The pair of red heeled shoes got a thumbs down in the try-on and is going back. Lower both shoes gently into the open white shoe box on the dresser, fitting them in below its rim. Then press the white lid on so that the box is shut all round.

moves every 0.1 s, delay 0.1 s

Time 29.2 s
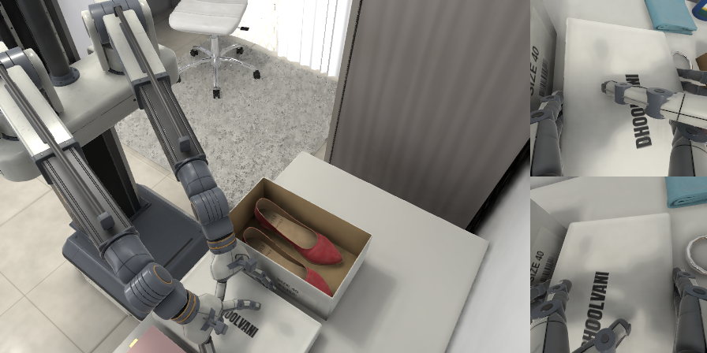C548 R489708325561579490457523413126t500425646i512579644m488579644e436655351 L492708344528579446431477431126t500575645i512421644m488421644e463656399

Ri500491503m500491504 Li500509503m500509504
Ri500490504m500490504 Li500510504m500510505
R502498504i500490504m500490504 L497497498i500510504m500511505
R502495505i500490504m500489504 L497494497499501500500i500511505m500511505
R502490506i500489504m500488504 L496490496m500512504
R502480506i500488504m500487505 L496479496i500512505m500513505
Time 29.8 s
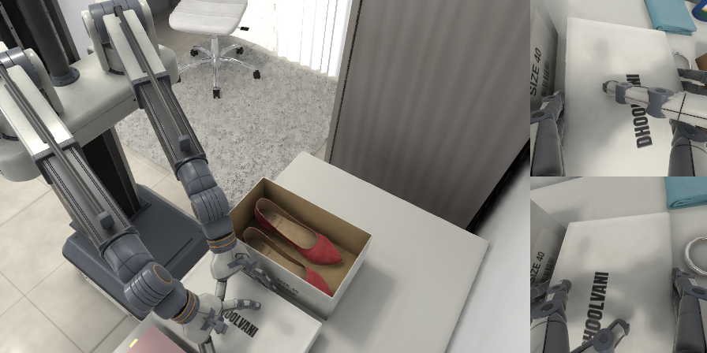C548 R489707325561579490457523413126t500425645i512578645m488578645e436655351 L493707344528579446431477431126t500575645i512422645m488422645e464655399

R503469506i500487505 L496468496i500513505
R503460506i500486505m500486505 L496458496m500514505
R503454506m500485505 L496453496i500514505
R503452506i500485505m500484506 L496451496i500515505m500515505
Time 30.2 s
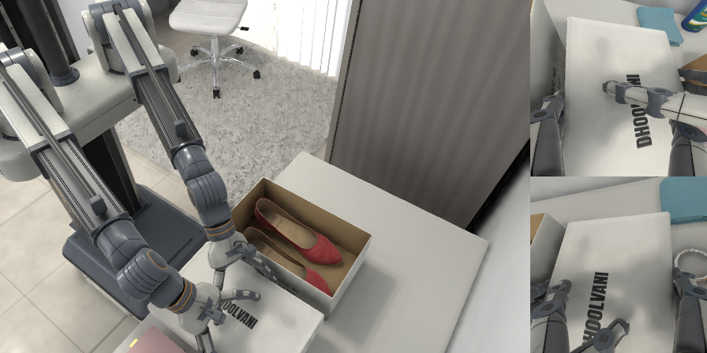C548 R489694325561579490457522413126t500425646i512578645m488578645e436645351 L492694344529579446431478431126t500575645i512423645m488423645e463645399

R504453508i500484505m500484506 L497452497m500515505
R508458514m500483506 L502457503i500515505m500516505
R515465522501500500500i500484506m500483506 L508464511499502501500i500515505
R524477532501500501500i500484506m500483506 L516476521498502502500i500516505
